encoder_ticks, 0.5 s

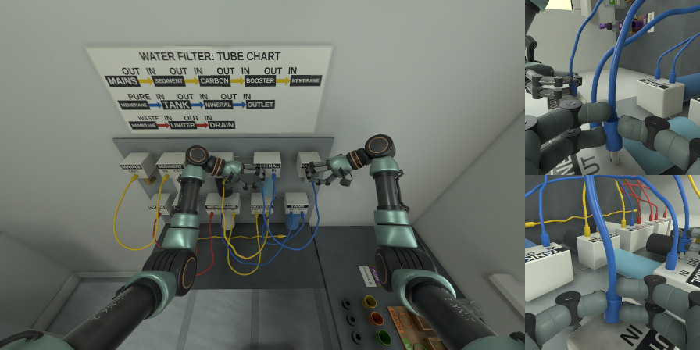R joints 41 16 82 65 -105 -71, 612 -174 426, 16 74 -66, -8 67 73, 6, tips 0 -12 130, 12 10 131, -12 11 131. L joints 40 -4 77 63 -100 -71, 597 1 427, 1 -90 -44, 10 44 -89, 5, tips 0 12 130, 12 -9 132, -12 -11 132. Torso joints 891. Base. Head 0 41. Camera 137 -1 861, 75 0 -66, 0 -100 0
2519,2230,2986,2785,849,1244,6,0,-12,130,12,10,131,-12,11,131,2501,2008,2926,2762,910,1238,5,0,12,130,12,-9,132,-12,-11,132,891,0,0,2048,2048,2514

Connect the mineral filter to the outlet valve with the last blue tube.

2528,2225,2965,2777,849,1234,0,0,11,112,12,-9,119,-12,-10,118,2527,2012,2877,2761,924,1219,0,0,-11,111,12,9,118,-12,11,118,891,0,0,2048,2049,2515
